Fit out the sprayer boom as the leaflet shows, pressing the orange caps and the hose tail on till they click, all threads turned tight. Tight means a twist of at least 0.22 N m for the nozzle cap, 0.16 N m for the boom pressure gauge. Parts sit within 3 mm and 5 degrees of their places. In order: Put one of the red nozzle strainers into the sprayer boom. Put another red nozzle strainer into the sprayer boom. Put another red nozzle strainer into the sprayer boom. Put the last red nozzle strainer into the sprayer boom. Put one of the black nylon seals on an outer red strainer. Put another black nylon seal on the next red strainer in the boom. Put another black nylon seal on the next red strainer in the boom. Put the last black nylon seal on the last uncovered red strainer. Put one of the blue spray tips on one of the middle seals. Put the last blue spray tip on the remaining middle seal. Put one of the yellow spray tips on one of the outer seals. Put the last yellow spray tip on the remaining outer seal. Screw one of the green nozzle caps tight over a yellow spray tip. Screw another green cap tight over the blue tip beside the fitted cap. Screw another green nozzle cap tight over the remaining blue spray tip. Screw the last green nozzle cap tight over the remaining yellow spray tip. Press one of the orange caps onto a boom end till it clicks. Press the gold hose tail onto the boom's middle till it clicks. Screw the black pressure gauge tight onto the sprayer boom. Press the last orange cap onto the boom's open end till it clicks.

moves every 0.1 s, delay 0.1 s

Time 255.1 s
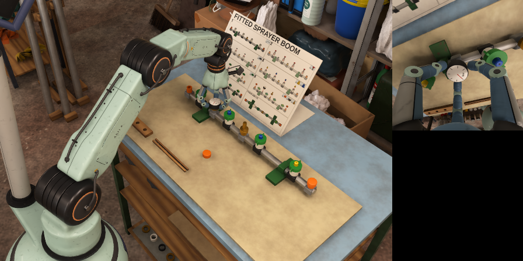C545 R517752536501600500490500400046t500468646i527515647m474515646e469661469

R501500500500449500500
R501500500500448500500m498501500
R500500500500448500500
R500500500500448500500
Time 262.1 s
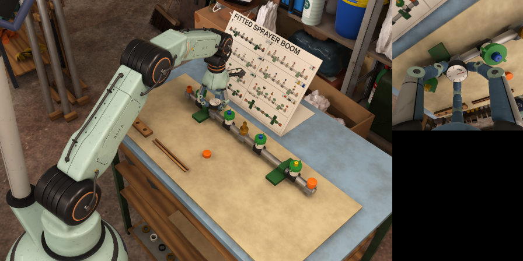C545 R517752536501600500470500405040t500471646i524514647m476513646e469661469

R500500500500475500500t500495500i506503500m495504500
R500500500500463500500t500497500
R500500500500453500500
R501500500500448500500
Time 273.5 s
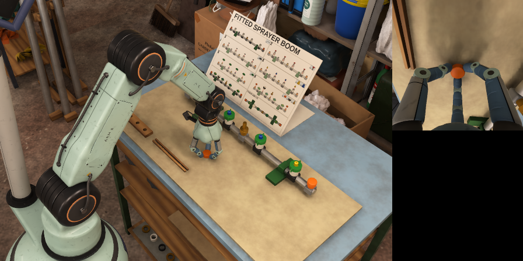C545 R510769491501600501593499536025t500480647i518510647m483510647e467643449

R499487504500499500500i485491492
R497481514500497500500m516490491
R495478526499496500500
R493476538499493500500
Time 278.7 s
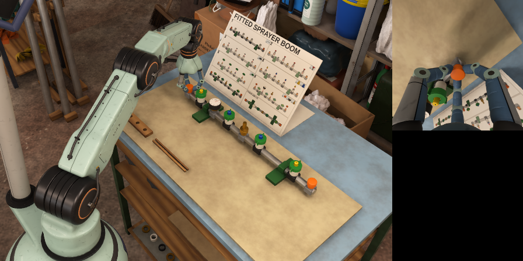C545 R494757563501600501563499577021t500482645i516510644m484509645e460678485

R500498501
hold
hold
R500499500t500525486i470482478m532482476
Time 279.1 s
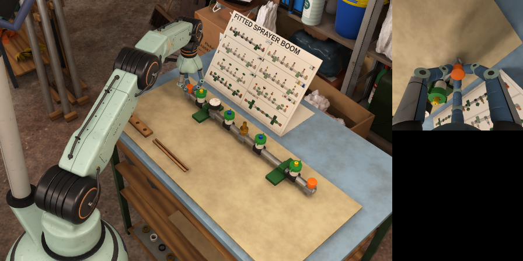C545 R494757563501600500563499577021t500482645i516510645m484509646e460678485

R500500500t500509496i488493494m512493494
Rt500499500i501500500m499500500
Rt500497500i502501500m498501500
Rt500496500i503502500m496502500
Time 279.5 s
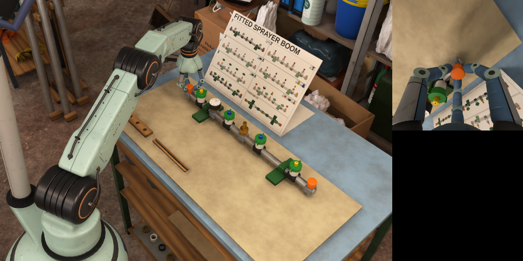C545 R494757563501600500563499577025t500480646i518511646m482510646e460678485

Rt500493500i505503500m493504500
R500501500t500494501i506503501
Ri504502501
R500490500m499501500
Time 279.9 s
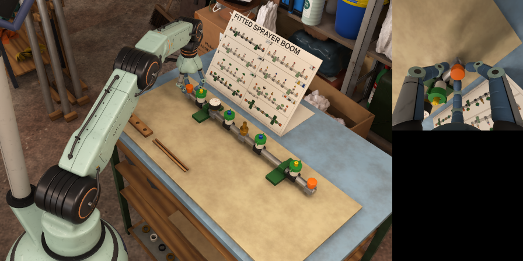C545 R494757563501600500563499577039t500473646i523514646m476513646e460678485

R501473500
R501461490
R502460472
R503465455t500490500i509505500m492505500
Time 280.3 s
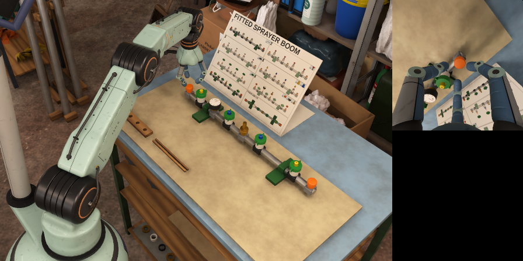C545 R495745560501600501563499577040t500472646i524514646m476514646e459673483

R504472446
R504478442m493504500
R504481441
R504484445
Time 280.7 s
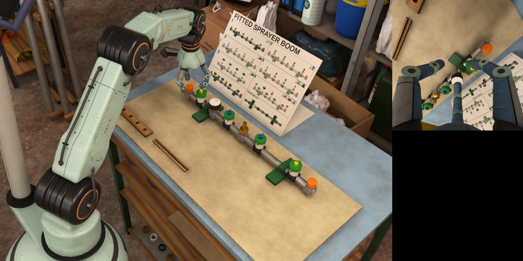C545 R496733537501600501563499577059t500462646i532519646m468518646e457649465

R503489452
R502493464
R501496476
R501499487
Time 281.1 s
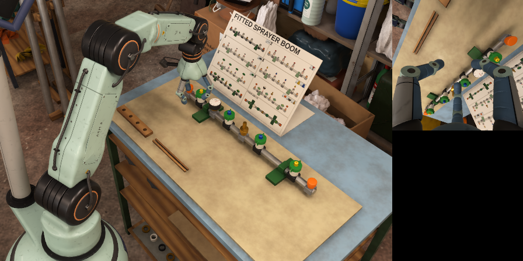C545 R497729518501600501563499577060t500462646i533519646m467519646e454637450

R501500495
hold
R500500500
hold
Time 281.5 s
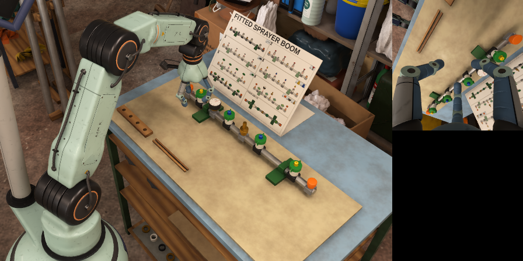C545 R498729516501600500563499577060t500462646i533519646m467519646e453635447

hold
hold
hold
hold
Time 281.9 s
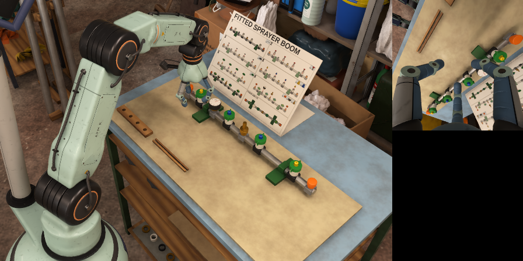C545 R498729516501600500563499577060t500462646i533519646m467519646e453635447

hold
hold
hold
hold
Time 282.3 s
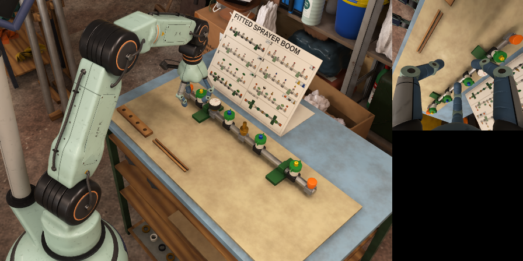C545 R498729516501600500563499577060t500462646i533519646m467519646e453635448

done
